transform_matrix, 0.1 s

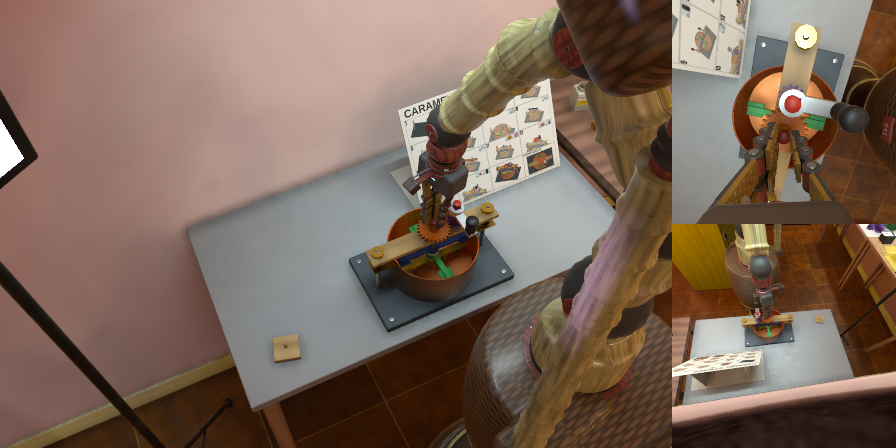R 431 -32 1008, 4 1 -100, -100 -4 -4, 15. Camera -149 565 2067, 52 -31 -79, -59 -81 -7
matrix: 0.037 -0.999 0.038 0.431 -0.999 -0.036 0.006 -0.032 -0.005 -0.038 -0.999 1.008; gripper: 0.015

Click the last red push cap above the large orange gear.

matrix: 0.037 -0.999 0.028 0.430 -0.999 -0.036 0.007 -0.032 -0.006 -0.028 -1.000 1.002; gripper: 0.009
